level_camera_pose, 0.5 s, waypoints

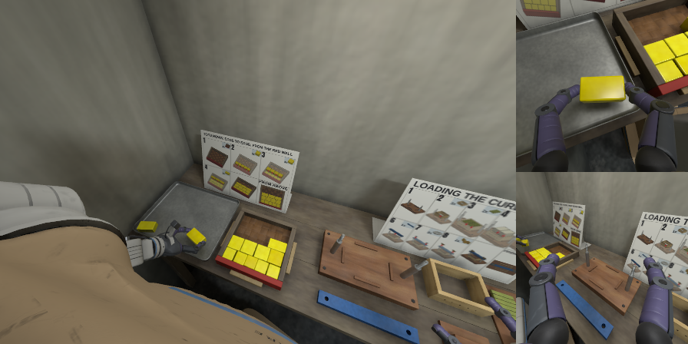R 420 471 61, -30 14 94, 95 1 30, 126, tips 0 -74 146, 0 74 147. L -232 662 324, 44 71 55, 78 0 -63, 62, tips 0 40 146, 0 -39 146. Base. Head 33 45. Camera 731, 0 71 71, 100 0 0
R605618265470514594595501530126t500500500i500500500 L442665331544571555578500437062t500500500i500500500 B500500500 E500500

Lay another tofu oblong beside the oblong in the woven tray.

L442665334522570568595500470047t500490499i500515498
